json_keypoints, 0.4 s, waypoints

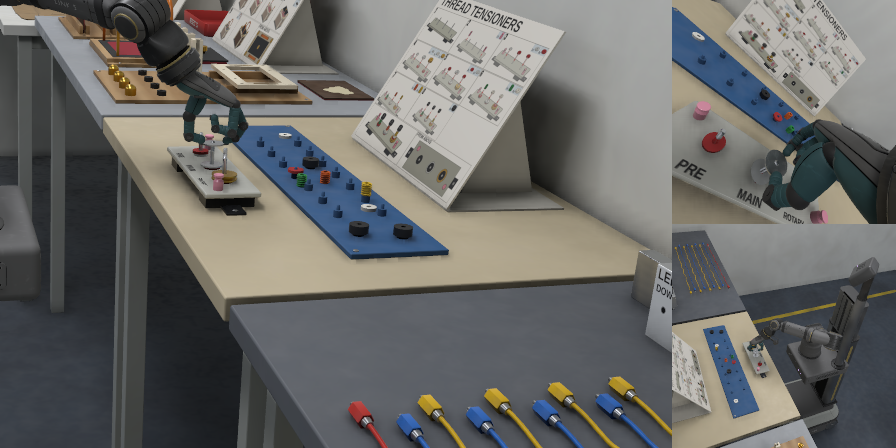R 428 -4 61, 3 2 -100, 98 -21 2, 15, tips 14 19 91, 15 56 92, 6 37 57. Base. Camera 35 -1536 470, 34 89 -31, 94 -33 8
{"arm": {"points": [424.9, -6.3, 180.8, 411.1, -0.6, 60.4, 445.3, -8.0, 61.2], "thumb": [14.0, 19.1, 91.1], "index": [14.7, 56.1, 91.7], "middle": [5.6, 37.4, 56.9]}, "base": [0.0, 0.0, 0.000]}

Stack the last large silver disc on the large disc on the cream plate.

{"arm": {"points": [424.6, -5.7, 160.2, 412.2, -0.2, 39.9, 443.6, -7.0, 40.7], "thumb": [13.7, 21.1, 89.7], "index": [15.2, 52.6, 90.3], "middle": [5.6, 37.4, 56.5]}, "base": [0.0, -0.1, 0.000]}
